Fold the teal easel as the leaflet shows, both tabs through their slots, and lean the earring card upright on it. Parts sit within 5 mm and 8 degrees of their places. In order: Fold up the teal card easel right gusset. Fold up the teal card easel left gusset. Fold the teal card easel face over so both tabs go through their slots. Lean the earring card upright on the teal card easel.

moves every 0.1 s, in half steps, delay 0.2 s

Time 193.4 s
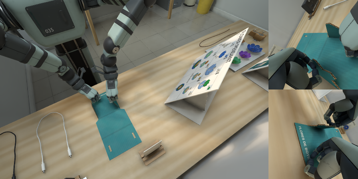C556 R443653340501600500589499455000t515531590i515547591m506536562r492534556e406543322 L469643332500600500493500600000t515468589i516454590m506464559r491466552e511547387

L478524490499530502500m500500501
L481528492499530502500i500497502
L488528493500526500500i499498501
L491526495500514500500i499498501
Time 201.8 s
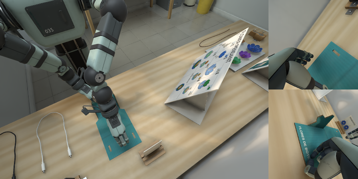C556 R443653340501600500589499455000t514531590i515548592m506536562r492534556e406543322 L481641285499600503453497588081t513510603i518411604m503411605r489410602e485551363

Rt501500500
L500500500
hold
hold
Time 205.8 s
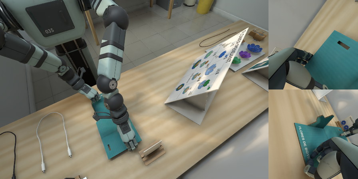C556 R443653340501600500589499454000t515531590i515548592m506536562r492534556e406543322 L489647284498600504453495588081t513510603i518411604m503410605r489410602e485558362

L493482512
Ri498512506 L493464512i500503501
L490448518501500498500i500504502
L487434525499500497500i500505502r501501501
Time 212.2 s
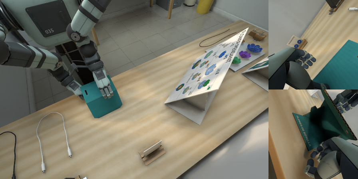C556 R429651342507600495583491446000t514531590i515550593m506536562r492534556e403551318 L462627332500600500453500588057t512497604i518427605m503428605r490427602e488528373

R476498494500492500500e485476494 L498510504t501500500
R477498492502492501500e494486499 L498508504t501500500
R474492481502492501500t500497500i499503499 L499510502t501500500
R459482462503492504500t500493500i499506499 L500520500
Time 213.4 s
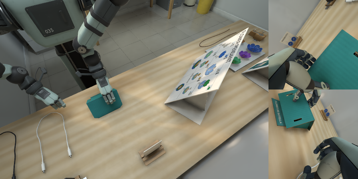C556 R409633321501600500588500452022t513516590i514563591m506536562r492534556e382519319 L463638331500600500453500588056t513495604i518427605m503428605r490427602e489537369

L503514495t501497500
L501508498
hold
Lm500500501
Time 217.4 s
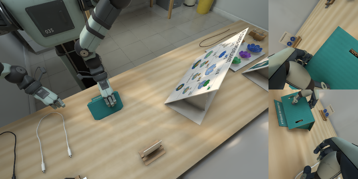C556 R409632321500600500588500452022t513516591i514564591m506536562r492534556e382517320 L464640329500600500452500588059t513496605i518426605m503425605r490427602e489539368

L499502502t500494500i499504500r500503500
L499506502t500493500r500504500
L499508502i500503500m500501500
Lt501493500i500505500m500503500r500501500
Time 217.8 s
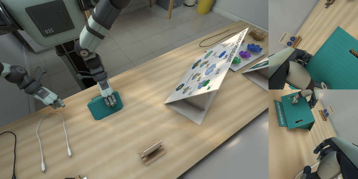C556 R409632321500600500588500452022t513516591i514564591m506536562r492534556e382517321 L464640329500600500452500588057t512496605i518427605m503427605r490429602e489539368

L500508504r500501500
Li500505500m500503500
L498506504i500504500
hold
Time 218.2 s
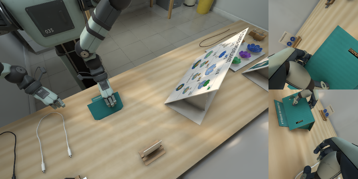C556 R409632321500600500588500452022t513516591i514564591m506536562r492534556e382517320 L464640329501600499452501588054t512494605i518429605m503428605r490430602e489540368

hold
L500502504i500504500
L500498504
L498498504t500494500
Lr500501500
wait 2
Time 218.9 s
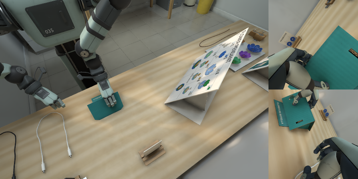C556 R409633321500600500588500452022t513516591i514564591m506536562r492534556e382517321 L464640329501600499452501588053t512494605i518429605m503428605r490430602e489540368

Lt500493500i500505500m500503500
hold
L499498502
hold
hold
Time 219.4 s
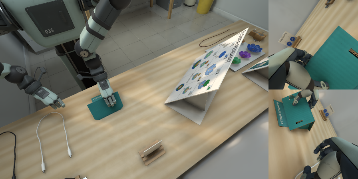C556 R409632321500600500588500452022t513516591i514564591m506536562r492534556e382517321 L464640329500600500452501588052t512493605i518429605m503429605r490430602e489540368

hold
Li500505500m500503500r500501500
hold
hold
L500498504
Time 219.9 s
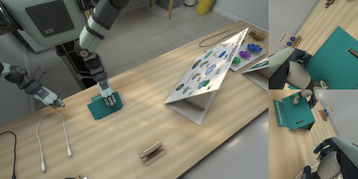C556 R409632321500600500588500452022t513516591i514564591m506536562r492534556e382517320 L464640329500600500452500588050t512492605i518430605m503430605r490431602e489539368

hold
Lt500493500r500501500
hold
hold
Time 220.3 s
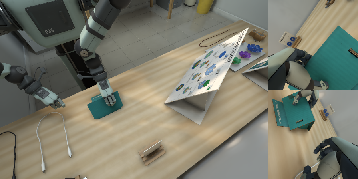C556 R409632321500600500588500452022t513516591i514564591m506536562r492534556e382517320 L464640329500600500452501588049t512492605i518431605m503430605r490431602e489539368

Li500505499m500503499r500501500
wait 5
L498498504
hold
hold
hold
Lt500496500i500502500m500501500
Lt501500500i500499500m500500501
Lt500501500m500499500r500499500
Li500499500
Lt500501500i500499500m500499499r500498500
Lt500501500i500499500m500498500r500498500
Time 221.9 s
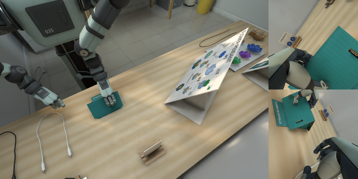C556 R409632321500600500588500452022t513516591i514564591m506536562r492534556e382517320 L464639329500600500452500588051t512493605i518430605m503430605r490431602e489539368

Lt500505500i500496500m500496500r500495500
Lt500504500m500496500r500496500
Li500495500m500497500r500495500
Lt500500499m500498500
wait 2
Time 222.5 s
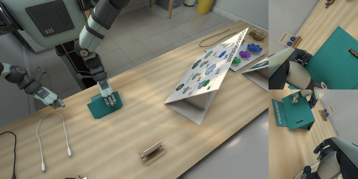C556 R409632321500600500588500452022t513516591i514564591m506536562r492534556e382517320 L464640329500600500452500588059t512497605i518426605m503426605r490426602e489539368

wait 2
L501490503
L501476503
L498448504
R497498501 L498424504t500496500i500504500m500502500r500502500
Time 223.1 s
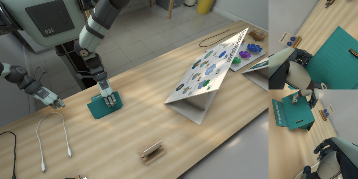C556 R409632321500600500588500452022t513516591i514564591m506536562r492534556e382517320 L464639329500600500452500588060t512497604i518424605m503425605r490424602e489539368

R485498494 L506410497t500493500i500507500m500505500r500505500e517442541
R471500487 L518414484t500490500i500510500m500509500r500509500e524450547
R464502483 L531442455498506499500t500489500i500511500m500510500r500510500
R464500483 L542472427496510498500t500489500i500511500m500511500r500511500
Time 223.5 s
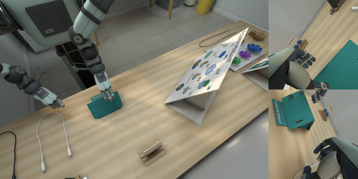C556 R408632320500600500588500452022t513516591i514564591m506536562r492534556e380517320 L464625329500600500453501588054t512494604i518428605m503427605r490426602e490528374

R465500481 L548488415496510500500t500490500i500510500m500511500r500511500
R467500485 L551494414494510499500t501494499i500503500m500501500r500506500
R470498488 L549496413495510497500t500503500i500499500m500500501r500501500
R477498492 L548498415495510497500t500501500i500501500m500502500r500502500
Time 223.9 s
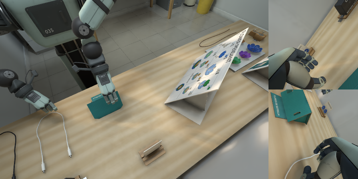C556 R401633316501600500588499452022t513516591i514564591m506536562r492534556e369518316 L473616315501600498457502590028t513481604i518441605m503440605r490440602e496526380

R486500497 L548498415494510499500t500498501i500503500m500505500
L548496415494510499500
L550496416494510499500t500494499
R501498503 L549496418494510499500t501482494i499510497m500506498
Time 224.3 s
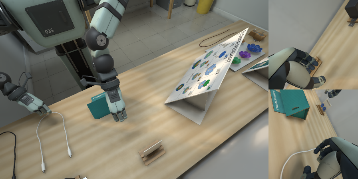C556 R396632313501600500588499452022t513516591i514564591m506536562r492534556e363519315 L484616296502600494464506593025t513480604i518443605m503443605r490443602e496531377

L541498429495508497500t500498500i499500500m500501500
L530496446496506498500t500505502i500498501m500498501
L515496472t499509503m500497501
hold
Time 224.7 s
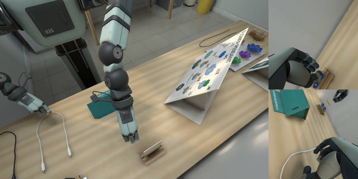C556 R396632313501600500588499452022t513516591i514564591m506536562r492534556e363519315 L495616278503600491471510595007t513468602i517449604m503448604r490444602e492539370

L501498503
hold
hold
B501501500
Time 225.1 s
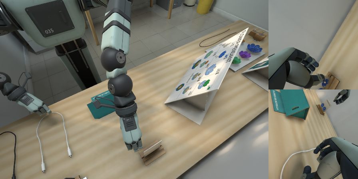C556 R396632313501600500588499452022t513516591i514564591m506536562r492534556e363519315 L497615274503599490472510596020t513477605i517445605m503445605r490444602e490541368

B506508500
B514520500
L507502504 B521531499
L516506504499500502500 B523534500
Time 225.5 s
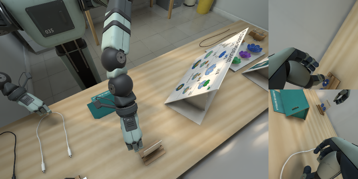C556 R397632313501600500588499452022t513516591i514564591m506536562r492534556e365519315 L497615274504599490472510595020t513477605i517445605m503445605r490444602e492541368

B519528500
B510515500
hold
hold
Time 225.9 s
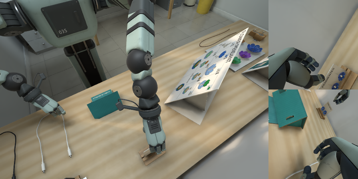C556 R415633312500600500588500452022t513516591i514564591m506536562r492534556e381518314 L516617273502599490472510595020t513477605i517445605m503445605r490444602e508542367

hold
hold
hold
hold
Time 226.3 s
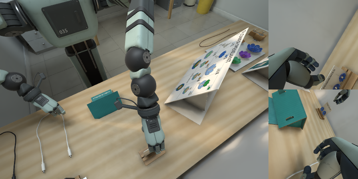C556 R413632312501600500587499451022t513516591i514564591m506536562r492534556e381519314 L513615273504599489473511596020t513477605i517445605m503445605r490444602e508541367

L498496504
R494498503500500500500
hold
L501500503
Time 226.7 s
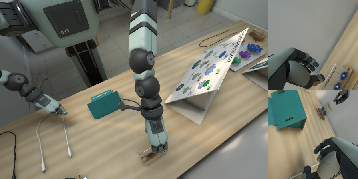C556 R415633312500600500588500452022t513516591i514564591m506536562r492534556e381519314 L515616273503599490472511595020t513477605i517445605m503445605r490444602e509541367

L506524501
L510550499
L507554499
L502542501
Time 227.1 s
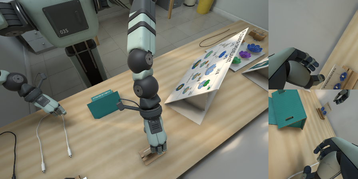C556 R414632312500600500588500452022t513516591i514564591m506536562r492534556e382518314 L515617272503599490472511595020t513477605i517445605m503445605r490444602e508543366

L499528502
L501518503
L500510504
hold
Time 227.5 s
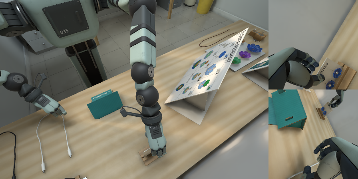C556 R414632312500600500588500452022t513516591i514564591m506536562r492534556e382518314 L516627272503599490472511595020t513477605i517445605m503445605r490444602e508549364

hold
L501498503t500498500i500501500m500501500r500501500
Lt500494500i500504500m500505500r500504500
Lt500494500i500505500r500505500
Lt500494500i500505500m500505500r500505500
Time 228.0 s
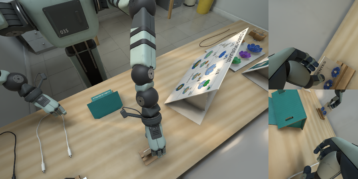C556 R414632312500600500588500452022t513516591i514564591m506536562r492534556e382518314 L516629272503599490472511595019t513476605i517445605m503445605r490444602e508550364

Lt500494500i500505500m500505500r500505500
Lt500494500i500505500m500505500r500505500
Lt500494500i500505500m500505500r500505500
Li500506500m500506500r500505500
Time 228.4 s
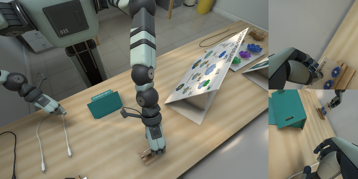C556 R414632312500600500588500452022t513516591i514564591m506536562r492534556e382518314 L516629272503599490472511595006t513469605i517451605m503451605r490450602e508550364

Lt501489495i500507497m501502498r500506500
Lt503476487i499514493m501505496r500504500
Lt505465478i498519488m501507494
Lt505467480i498519489m500509495r501506497
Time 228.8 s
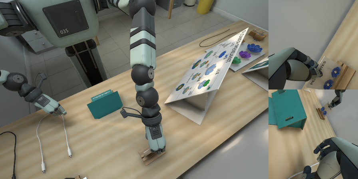C556 R414632312500600500588500452022t513516591i514564591m506536562r492534556e382518314 L516628272503599490472511595000t513466605i518454606m503456605r490457602e508550364

Lt504469481i498520489r501507496
hold
Lr501505498
hold
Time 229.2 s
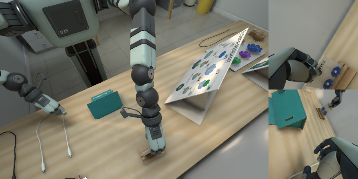C556 R414632312500600500588500452022t513516591i514564591m506536562r492534556e382518314 L516629272503599490472511595000t514463604i518454605m502457604r489459602e508550364

hold
hold
hold
L500498504t503469481i498521489m502507497r501503498
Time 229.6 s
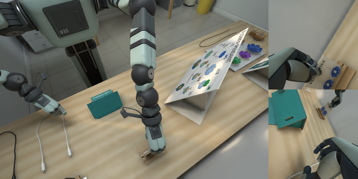C556 R414632312500600500588500452022t513516591i514564591m506536562r492534556e382518314 L516629272503599490472511595000t514463604i518454605m502457604r489460602e508550364

hold
hold
L501488503
L501476503
L500462504
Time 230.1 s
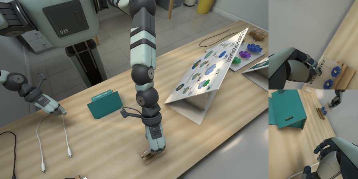C556 R414632312500600500588500452022t513516591i514564591m506536562r492534556e382518314 L516629272503599490472511595000t514463604i518454605m502457604r490460602e508550364

L500450504
L499434502
L498424504
L500430504
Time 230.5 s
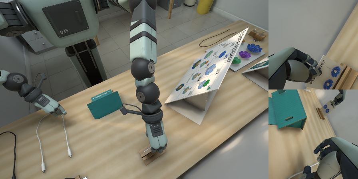C556 R414632312500600500588500452022t513516591i514564591m506536562r492534556e382518314 L516621272503599490472511595000t514463604i518454605m502457604r490460602e508545366

L500446504
L501470503t502469481m502507496
hold
L501498503
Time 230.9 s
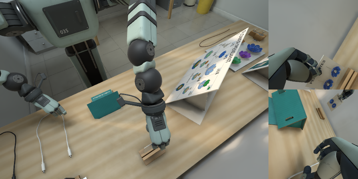C556 R414632312500600500588500452022t513516591i514564591m506536562r492534556e382518314 L516607272503599490472511595000t514463604i518454605m502457604r490460602e508537368

hold
L495498509
L472498535502500501500
L448498563e522468530
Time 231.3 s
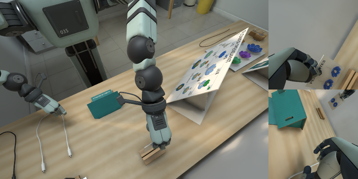C556 R414632312500600500588500452022t513516591i514564591m506536562r492534556e382518314 L516606272503599490472511596000t514463604i518454605m503457604r490460602e508536368

L434498576504502502500e523468533
L432498579
L433498578504500500500
L434498576504500500500
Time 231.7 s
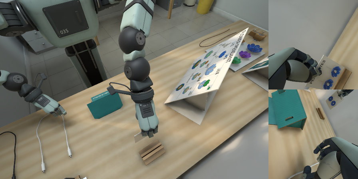C556 R414632312500600500588500452022t513516591i514564591m506536562r492534556e381518314 L506606283502600491473509596000t514463604i518454605m503457604r490460602e511530374

L432500575t501469481i498522488r501504498
L433500578504502502500
L433498578504502502500e491478509
L436498577504500500500e485480503
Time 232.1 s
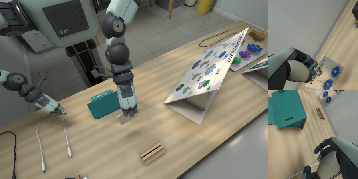C556 R414632312500600500588500452022t513516591i514564591m506536562r492534556e382518314 L492606299502600493473507596000t514463604i518454605m503457604r490460602e512523379

L434500576504500500500
L434500576504502500500
L433498578
L434498576504500502500m501506497
